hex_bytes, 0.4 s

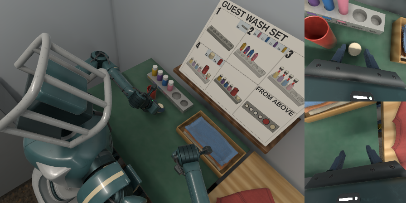R 161 817 261, 13 99 11, 61 0 -79, 64. L 65 892 616, 51 77 39, 61 0 -79, 56. Base. Camera 939, 3 81 59, 100 -4 0

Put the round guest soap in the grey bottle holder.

8008008008008008006A67EF8018A87FF81D8007E1800800800
